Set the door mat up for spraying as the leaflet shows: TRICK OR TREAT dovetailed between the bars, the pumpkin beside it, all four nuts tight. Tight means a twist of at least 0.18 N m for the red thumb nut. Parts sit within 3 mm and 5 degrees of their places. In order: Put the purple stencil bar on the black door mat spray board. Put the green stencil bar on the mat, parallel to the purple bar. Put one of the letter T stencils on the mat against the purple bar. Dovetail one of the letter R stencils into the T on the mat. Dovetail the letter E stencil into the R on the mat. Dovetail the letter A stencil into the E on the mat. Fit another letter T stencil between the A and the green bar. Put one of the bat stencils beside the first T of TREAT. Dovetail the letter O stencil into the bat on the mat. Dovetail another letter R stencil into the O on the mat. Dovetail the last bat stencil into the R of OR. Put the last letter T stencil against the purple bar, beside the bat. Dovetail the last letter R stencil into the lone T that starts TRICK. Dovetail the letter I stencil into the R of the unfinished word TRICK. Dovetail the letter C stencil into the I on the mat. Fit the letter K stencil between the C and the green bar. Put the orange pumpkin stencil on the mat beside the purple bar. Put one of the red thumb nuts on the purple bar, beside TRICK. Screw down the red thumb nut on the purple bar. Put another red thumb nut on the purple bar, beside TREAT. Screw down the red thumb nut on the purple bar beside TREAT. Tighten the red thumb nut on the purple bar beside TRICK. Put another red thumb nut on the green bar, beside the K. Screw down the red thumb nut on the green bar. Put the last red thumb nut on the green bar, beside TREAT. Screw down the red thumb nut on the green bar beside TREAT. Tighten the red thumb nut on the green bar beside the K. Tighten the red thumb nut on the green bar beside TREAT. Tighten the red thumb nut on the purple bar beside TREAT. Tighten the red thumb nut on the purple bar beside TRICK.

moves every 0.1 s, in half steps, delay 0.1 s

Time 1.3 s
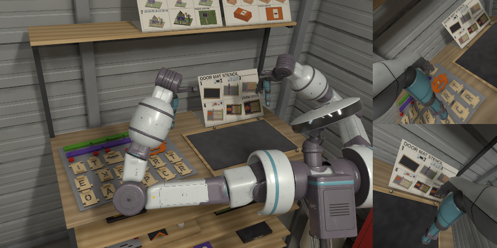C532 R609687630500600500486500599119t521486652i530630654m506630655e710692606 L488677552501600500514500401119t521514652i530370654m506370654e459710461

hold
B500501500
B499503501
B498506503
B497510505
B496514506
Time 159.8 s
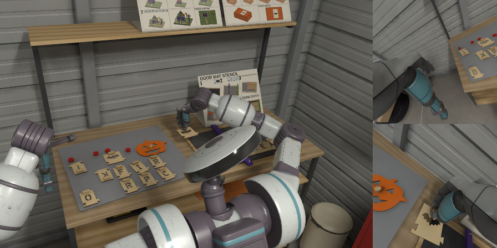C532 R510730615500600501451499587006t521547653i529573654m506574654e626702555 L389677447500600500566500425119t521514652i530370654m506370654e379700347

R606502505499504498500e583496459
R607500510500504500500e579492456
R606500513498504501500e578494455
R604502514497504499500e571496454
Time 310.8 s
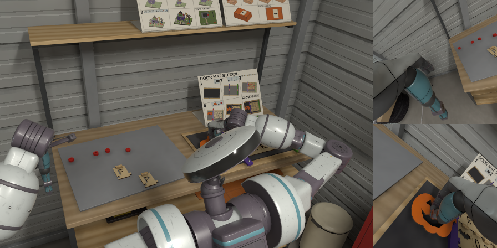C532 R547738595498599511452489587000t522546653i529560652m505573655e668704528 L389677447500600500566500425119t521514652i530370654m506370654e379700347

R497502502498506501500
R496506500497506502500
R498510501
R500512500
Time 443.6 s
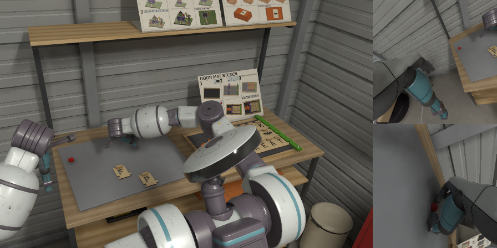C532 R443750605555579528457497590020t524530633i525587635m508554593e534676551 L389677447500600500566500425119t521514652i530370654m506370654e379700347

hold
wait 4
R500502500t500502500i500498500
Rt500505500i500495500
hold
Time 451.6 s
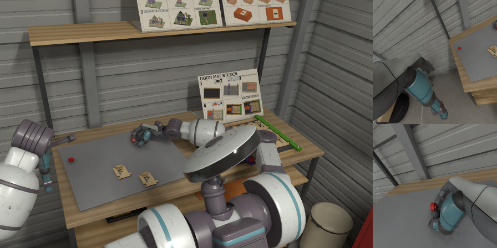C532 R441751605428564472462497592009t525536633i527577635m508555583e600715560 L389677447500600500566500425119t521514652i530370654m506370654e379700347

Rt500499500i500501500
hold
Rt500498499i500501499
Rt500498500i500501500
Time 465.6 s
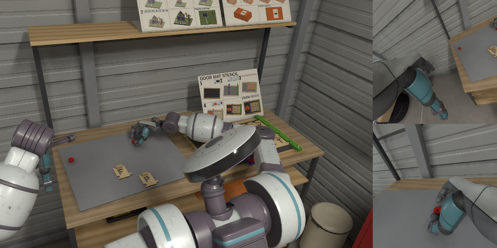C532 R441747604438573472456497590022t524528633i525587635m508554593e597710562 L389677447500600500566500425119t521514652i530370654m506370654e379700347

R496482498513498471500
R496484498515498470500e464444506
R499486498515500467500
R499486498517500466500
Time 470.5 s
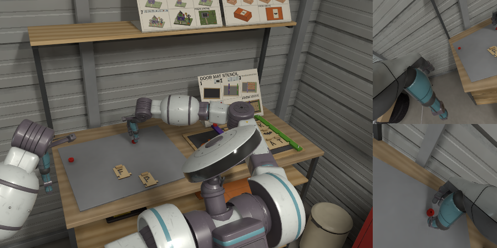C532 R442740603500600500459500591041t521527653i530588654m505590654e568680561 L389677447500600500566500425119t521514652i530370654m506370654e379700347

Rt500502500
Rt500501500i500498500m500499500
R500502500t500500501i500499500m500499500
R500508500t500501500
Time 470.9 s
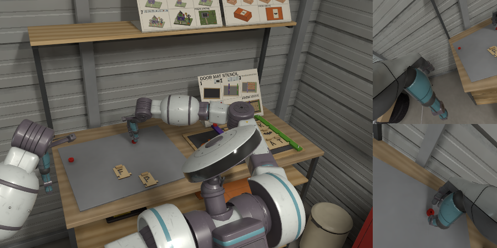C532 R442740603500600500459500591035t521530653i530585654m506586654e568680561 L389677447500600500566500425119t521514652i530370654m506370654e379700347

R500512500t500505499i500497500m500498500
R500512500t500501499i500501500m500499500
R500510500t500499500
R500510500
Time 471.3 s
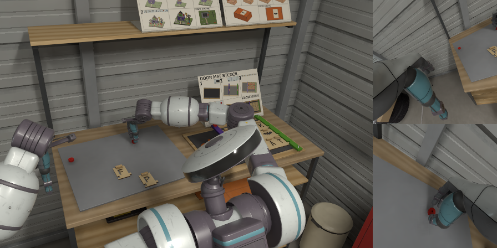C532 R442742603500600500459500591031t521532653i530584654m506585654e568681561 L389677447500600500566500425119t521514652i530370654m506370654e379700347

R500510500
R500510500
R500510500
R500510500
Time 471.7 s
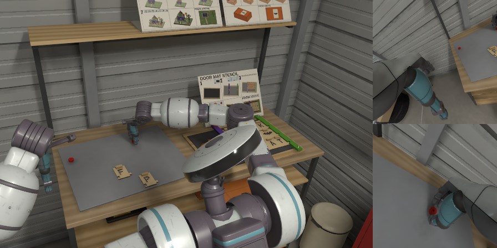C532 R442744603500600500459500591034t521531653i530585654m506585654e568683561 L389677447500600500566500425119t521514652i530370654m506370654e379700347

R500510500
R500510500
R500510500e497494499
R500508500e497494499
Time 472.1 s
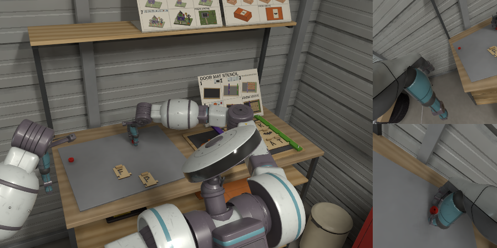C532 R442747603500600500459500591034t521530653i530585654m506585654e568684561 L389677447500600500566500425119t521514652i530370654m506370654e379700347

R500500500e498506501
hold
hold
hold
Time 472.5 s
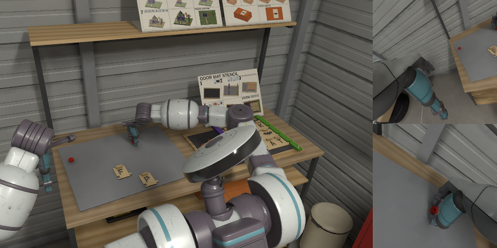C532 R442747604500600500459500591034t521530653i530585654m506585654e568684561 L389677447500600500566500425119t521514652i530370654m506370654e379700347

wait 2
Rt500502500i500499500m500499500
Rt500505500i500495500m500495500
Rt500508500i500492500m500492500
Rt500510500i500490500m500490500
Rt500504499i500498499m500499500
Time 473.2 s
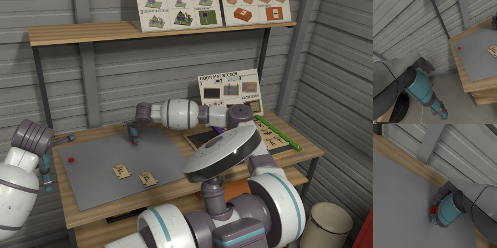C532 R442747604500600500459500591023t521536653i530580655m506579654e568684561 L389677447500600500566500425119t521514652i530370654m506370654e379700347

Rt501513496i500492497m500497498
Rt503522492i500486495m501496497
Rt503522492i500484495m501494497
R500498500t503521493i499483494
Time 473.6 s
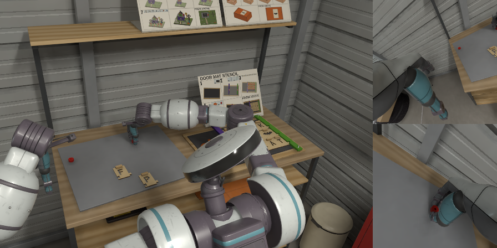C532 R442747604500600500459500591015t521541652i530579654m506575653e568684561 L389677447500600500566500425119t521514652i530370654m506370654e379700347

R500484500m500495499
R503468501t503519494
R513448502
R529438506e529466498
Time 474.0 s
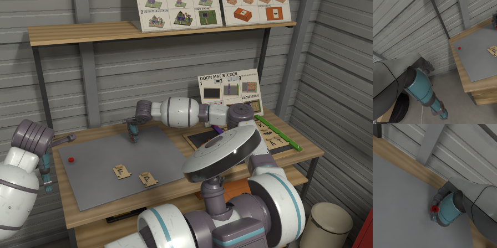C532 R443742604500600500459500591015t521541652i530578654m506575653e568683561 L389677447500600500566500425119t521514652i530370654m506370654e379700347

R558448511e557468501
R587470515499498498500e584488503
R602490517499496498500e595500503
R605496518e604500497
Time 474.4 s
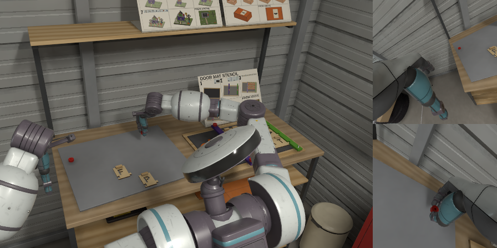C532 R457733606500600500458500591015t521541652i530578654m506574653e580678561 L389677447500600500566500425119t521514652i530370654m506370654e379700347

R606502520500498500500e602506494
R604496521500498500500e597506490
R604498521499496498500e597508485
R604500525e590506482
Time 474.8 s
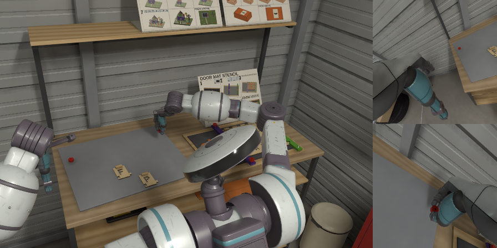C532 R480732610500600501456499590015t521541652i530578654m506574653e602678560 L389677447500600500566500425119t521514652i530370654m506370654e379700347

R603500531497498499500e588508479
R600500533e586510476
R599500536500498500500e580512474
R598498538500496500500e575512473
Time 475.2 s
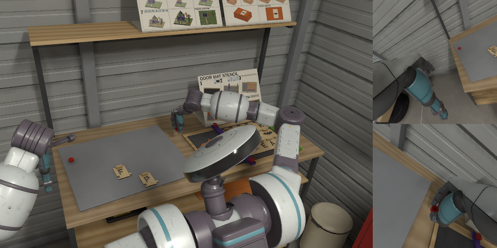C532 R502733616500600501455500589015t521541652i530578654m506574653e621680556 L389677447500600500566500425119t521514652i530370654m506370654e379700347

R597500544t504520494i500483495m500496498e566512474
R596500547499498498500e559508473
R593500549499498498500e553508475
R592500551500498500500e552510473
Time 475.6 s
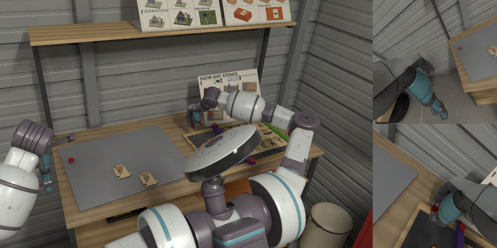C532 R523732626500600501453500588015t521541652i530578654m506574653e636683550 L389677447500600500566500425119t521514652i530370654m506370654e379700347

R594502550500498500500
R594500550500496500500
R594502550
R592500551500498500500e532504480
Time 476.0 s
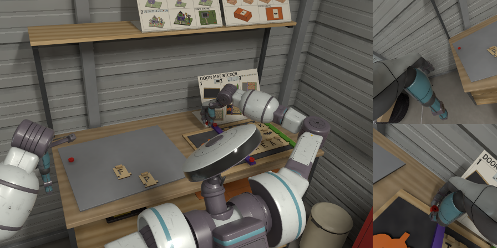C532 R544733637500600500450500587015t521541652i531578654m506574653e646686544 L389677447500600500566500425119t521514652i530370654m506370654e379700347

R592502551500498500500
R592500551
R592500551500498500500
R592500551502496499500e514504492
